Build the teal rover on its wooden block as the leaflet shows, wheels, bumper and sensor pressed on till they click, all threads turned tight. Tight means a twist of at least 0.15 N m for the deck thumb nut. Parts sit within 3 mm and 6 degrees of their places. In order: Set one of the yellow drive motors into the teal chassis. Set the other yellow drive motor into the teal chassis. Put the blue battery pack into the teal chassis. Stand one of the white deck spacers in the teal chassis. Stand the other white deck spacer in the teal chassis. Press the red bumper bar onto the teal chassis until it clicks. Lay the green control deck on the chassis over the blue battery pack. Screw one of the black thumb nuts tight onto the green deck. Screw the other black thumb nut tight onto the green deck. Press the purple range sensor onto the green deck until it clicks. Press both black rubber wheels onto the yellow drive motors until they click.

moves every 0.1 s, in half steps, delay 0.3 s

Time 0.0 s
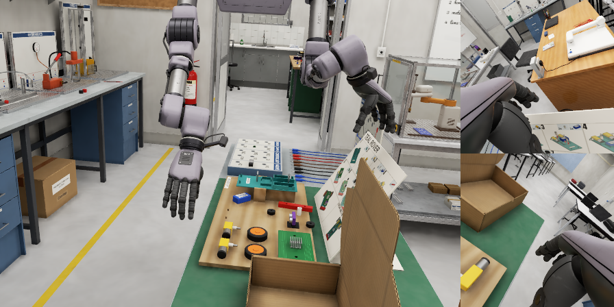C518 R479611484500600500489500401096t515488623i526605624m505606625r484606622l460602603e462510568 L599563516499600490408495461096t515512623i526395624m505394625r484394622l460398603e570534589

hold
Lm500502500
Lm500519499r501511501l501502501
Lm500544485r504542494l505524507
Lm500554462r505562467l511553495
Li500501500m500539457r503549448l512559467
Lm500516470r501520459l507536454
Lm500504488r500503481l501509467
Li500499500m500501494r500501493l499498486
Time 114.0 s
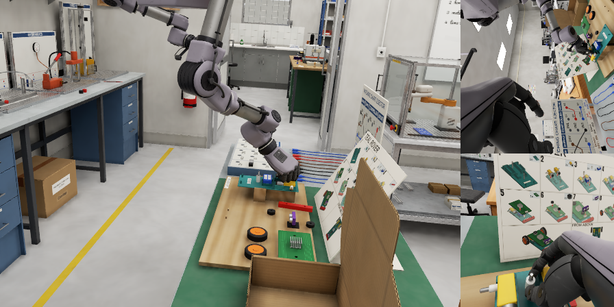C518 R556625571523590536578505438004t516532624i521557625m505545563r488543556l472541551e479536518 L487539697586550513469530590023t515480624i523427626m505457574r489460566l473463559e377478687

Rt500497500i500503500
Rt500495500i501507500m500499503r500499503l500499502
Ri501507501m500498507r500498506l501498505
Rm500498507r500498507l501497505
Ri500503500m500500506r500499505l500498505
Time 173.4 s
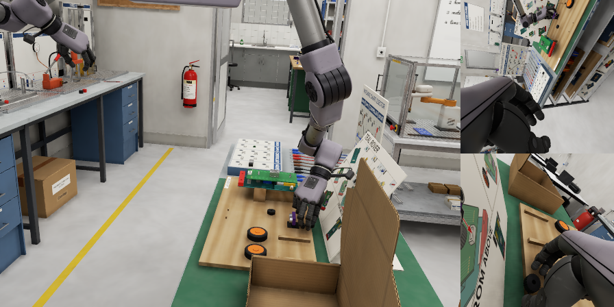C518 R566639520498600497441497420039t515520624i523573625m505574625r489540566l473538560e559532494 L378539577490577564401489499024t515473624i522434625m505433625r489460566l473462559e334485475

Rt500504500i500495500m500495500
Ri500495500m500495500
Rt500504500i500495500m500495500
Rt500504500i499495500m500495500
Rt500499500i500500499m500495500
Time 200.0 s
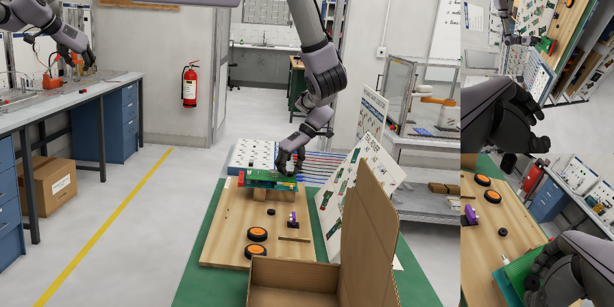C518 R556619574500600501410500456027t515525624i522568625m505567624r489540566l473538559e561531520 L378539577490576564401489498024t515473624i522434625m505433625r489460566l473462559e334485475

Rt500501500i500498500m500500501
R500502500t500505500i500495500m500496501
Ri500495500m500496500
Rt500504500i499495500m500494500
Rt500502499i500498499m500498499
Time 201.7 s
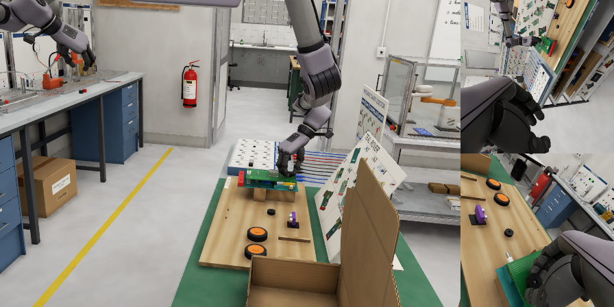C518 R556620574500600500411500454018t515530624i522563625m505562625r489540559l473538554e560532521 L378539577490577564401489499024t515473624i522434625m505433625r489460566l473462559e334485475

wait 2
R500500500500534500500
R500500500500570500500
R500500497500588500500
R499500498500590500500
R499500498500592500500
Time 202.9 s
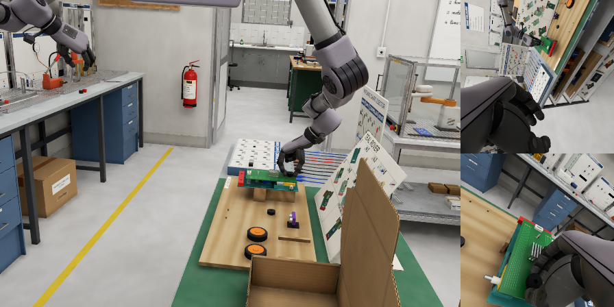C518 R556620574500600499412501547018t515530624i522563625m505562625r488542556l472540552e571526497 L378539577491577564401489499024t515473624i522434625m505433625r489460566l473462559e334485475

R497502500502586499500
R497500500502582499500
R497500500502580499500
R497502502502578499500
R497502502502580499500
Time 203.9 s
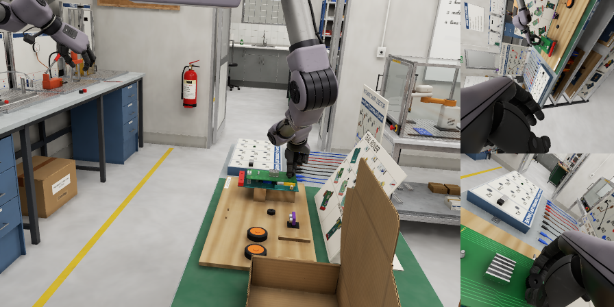C518 R556620574499600499535501594018t514529624i522563625m505562625r488542556l472540552e546533480 L378539577490577564401489499024t515473624i522434625m505433625r489460566l473462559e334485475

R500500503500592497500
R500500503500592500500
R500500503500592500500
R500500503499592498500t504517495m500493497r500501499l500501499
R500500503497588500500
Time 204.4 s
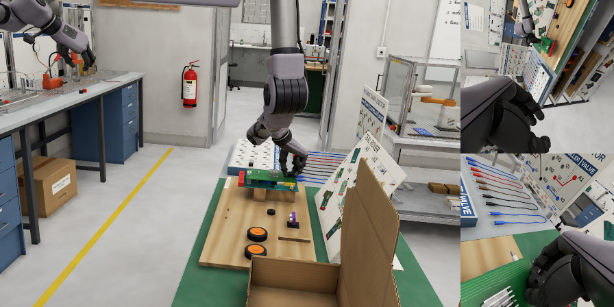C518 R556620574500600500595500532018t514529624i522563625m505562625r488542556l472540552e530539493 L378539577490576564401489498024t515473624i522434625m505433625r489460566l473462559e334485475

R500500503497592500500
R500500503497590500500
R501500502497592500500
R500500500500590500500
R500500500500592500500
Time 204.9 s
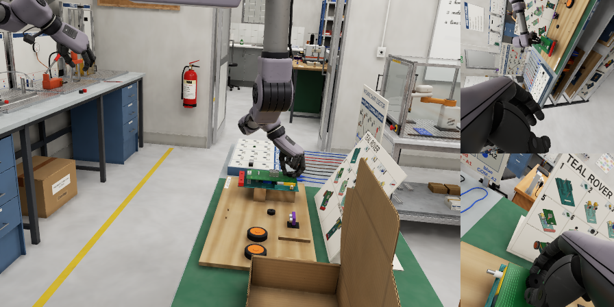C518 R556620574500600501588500452018t515529624i522563625m505562625r488543556l472540551e528541513 L378539577490576564401489498024t515473624i522434625m505433625r489460566l473462559e334485475

R500500500498574501500t501510498i500495499m500496499
R500498503498540501500t500501500i500499500m500499500
R498496501498504501500t500499500i500501500m500501500
R498492501498478501500
R498490501500452500500t501499500i500501500
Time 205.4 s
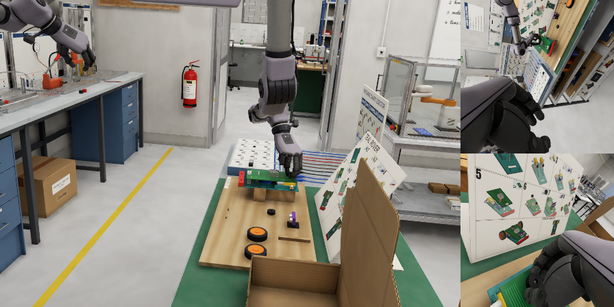C518 R556620574500600501535501406019t515529624i522563625m505563626r488543556l472540551e533539526 L378539577490576564401489499024t515473624i522434625m505433625r489460566l473462559e334485475

R498492501500422500500m500501500
R497496500500402500500t500497500i500503500m500502500
R498498501500394500500t500498500i500503499m500503499
R500498500502394499500
R499500498502392499500i500501500m500502500r500498504l500498503
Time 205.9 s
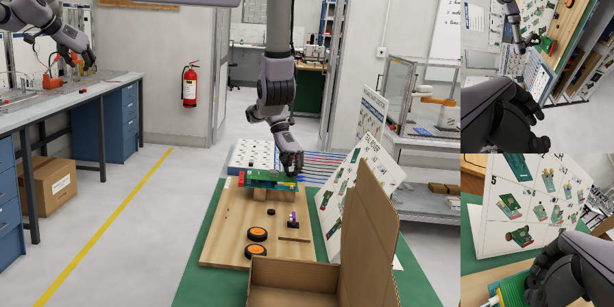C518 R556618574499600500569501428023t516527624i522566626m505565626r488543556l472540551e529541516 L378539577490577564401489499024t515473624i522434625m505433625r489460566l473462559e334485475

R499500498502392499500r500499505l500499504
R499500498502392499500r500499505l500499504
R499500498503392500500r500499505l500499505
R499500498501392502500r500499505
R500500497501394502500r500499504l500499503
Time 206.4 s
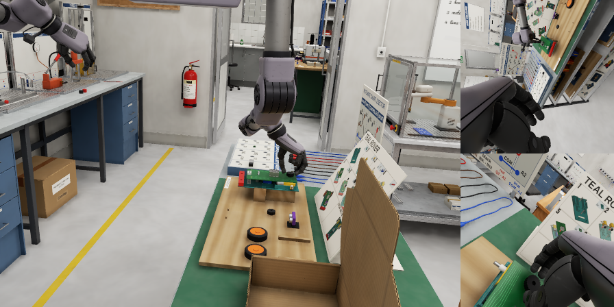C518 R556618575500600499600500506028t515525624i522569625m505568625r488542559l473539553e528540497 L378539577490577564401489499024t515473624i522434625m505433625r489460566l473462559e334485475

R500500497501392502500
R500500497502396503500l500500501
R500498500502410503500l500500501
R503498500501416502500
R502500499501420502500
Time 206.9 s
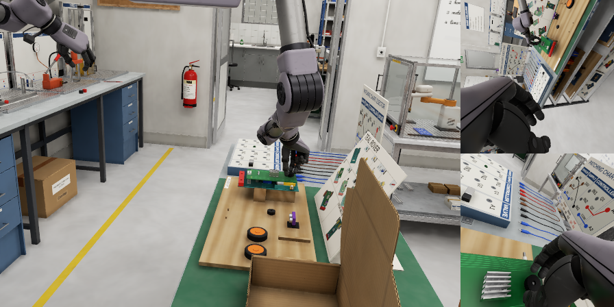C518 R556618574501600498543501590028t515525624i522568625m505568625r489540566l473538559e545533479 L378539577491577564401489499024t515473624i522434625m505433625r489460566l473462559e334485475

R502500499501420502500
R500500500500420503500
R501500502500416503500
R500498503500408503500
R498496501498402504500
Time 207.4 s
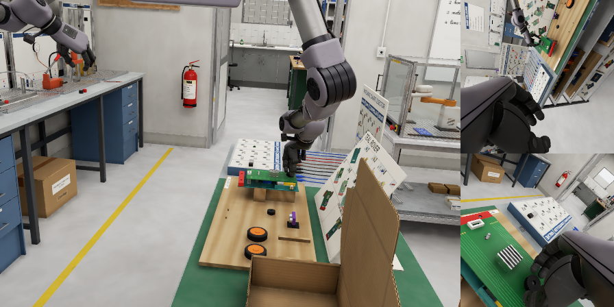C518 R556618574501600500470500595028t515525624i522568625m505568625r489540566l473538560e562527483 L378539577491577564401489499024t515473624i522434625m505433625r489460566l473462559e334485475

R498496501497396502500
R501498502497394502500
R500500500497394502500
R498500501497392502500
R498500501497390502500
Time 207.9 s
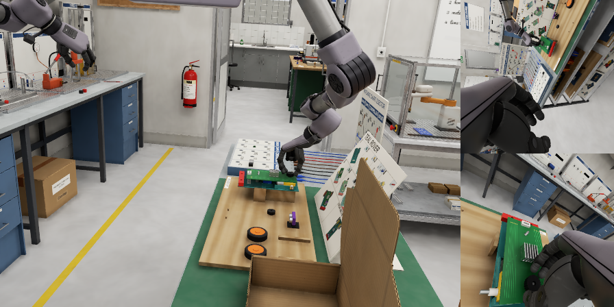C518 R556618574502600501408501539028t515525624i522568625m505568625r489540566l473538560e572526502 L378539577490576564401489499024t515473624i522434625m505433625r489460566l473462559e334485475

R498504501497412502500
R498508501496442501500
R499508498497470500500m500501500
hold
Rm500502500
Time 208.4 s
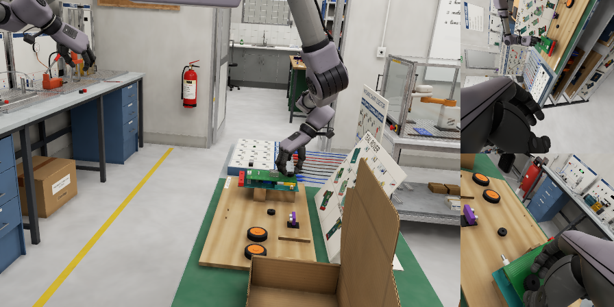C518 R556619574500600501411500455028t515525624i522568625m505567625r489540566l473538560e560532521 L378539577490576564401489498024t515473624i522434625m505433625r489460566l473462559e334485475

Rt500501500m500501500
Rt500504500i500496500m500497500
R499502498t500505500i499493500
R500502500t500505500i500495500m500496501
Rt499500500i500495500m500496501
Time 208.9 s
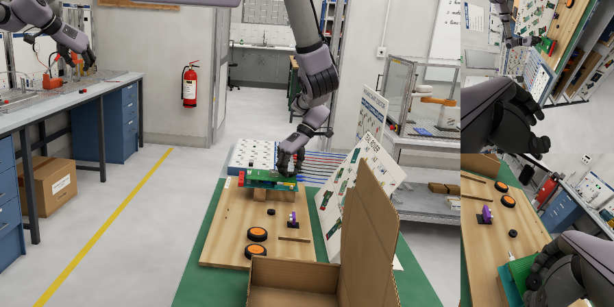C518 R556620574500600500415500447027t515526624i522568625m505567625r489540566l473538560e559532523 L378539577490577564401489499024t515473624i522434625m505433625r489460566l473462559e334485475

Ri500501500m500498500
Rt500507498i500496499m500498498l500500499
Rt501515496i500494498m500496497r500500497l500500497
Rt502520494i499490497m500493497
Rt502518495r500500497l500500498
Rr500500497l500500498
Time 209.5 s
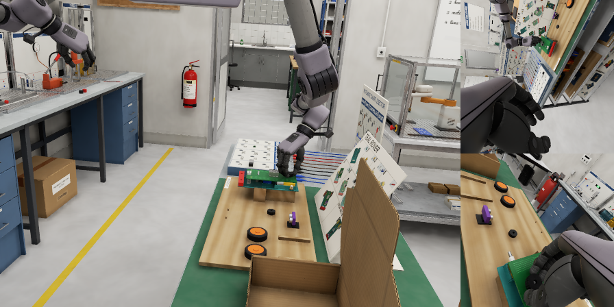C518 R556620574500600500415500447020t515529624i522564626m505563625r489540566l473538559e559532523 L378539577490577564401489499024t515473624i522434625m505433625r489460566l473462559e334485475

Rl500500498
Rr500500497l500500498
Ri499490497m500492497r500501497l500501498
R499500498500526500500t503523492i499487496m500490496l500501498
R499500498499562498500t503524492r500501498l500501498
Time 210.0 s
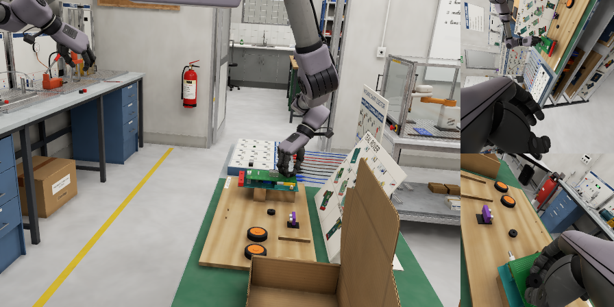C518 R556620574500600500415500447018t515530624i522563625m505563625r489540561l473538555e559532523 L378539577490577564401489499024t515473624i522434625m505433625r489460566l473462559e334485475

R500500500499584498500r500501498l500501498
R500500500500590500500
R499500498503592500500
R499500498503592500500
R499500498501592502500
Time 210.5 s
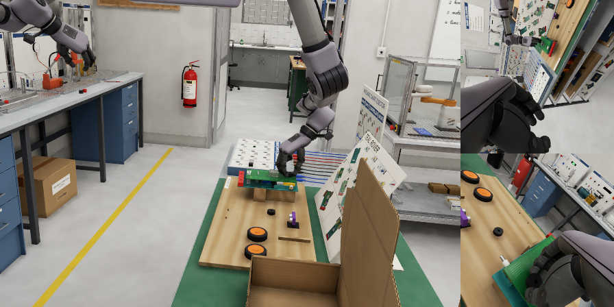C518 R556620574501600499401501489018t515530624i522563625m505562625r488542557l472539552e567529512 L378539577491577564401489499024t515473624i522434625m505433625r489460566l473462559e334485475

R500502500501594502500
R500502500502592499500
R500502500502590499500
R499502498502590499500
R500502500502584499500
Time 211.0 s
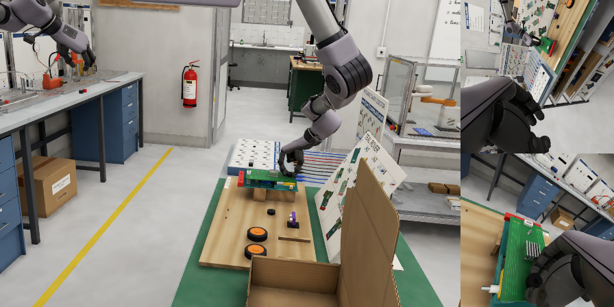C518 R556620574500600499424501565017t514530624i522563625m505562625r488542556l472540551e570526492 L378539577491577564401489499024t515473624i522434625m505433625r489460566l473462559e334485475

R497502500502582499500
R498502501502578499500
R497502502500578497500
R497502502500580497500t505524491m500490495r500501499l500501499
R497502502500584497500
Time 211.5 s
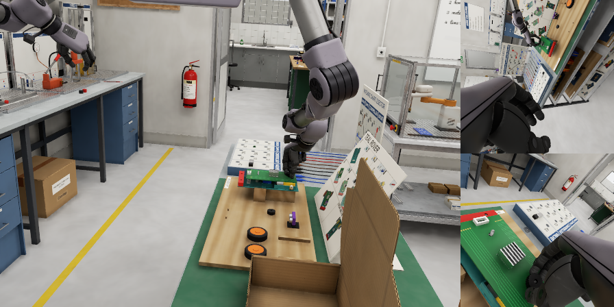C518 R556620574499600499491501600018t514530624i522563625m505562625r488542556l472540551e554531481 L378539577490577564401489499024t515473624i522434625m505433625r489460566l473462559e334485475

R497502502500590497500
R497500502500592497500
R500500503502592499500
R500500503500590497500
R500500503499592498500
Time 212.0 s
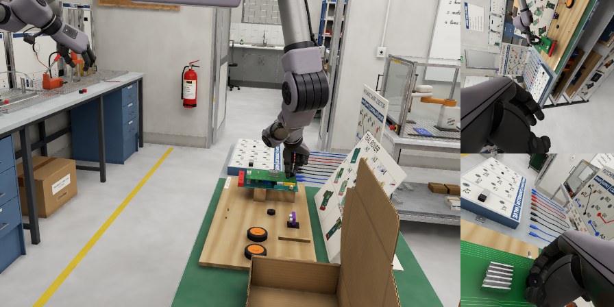C518 R556620574499600499562501579017t515530624i522563625m505562624r488543555l472540551e538536483 L378539577490576564401489499024t515473624i522434625m505433625r489460566l473462559e334485475

R501500504499594498500
R501500504499592498500
R500500503499594498500
R501500502499592498500
R502500503497590500500
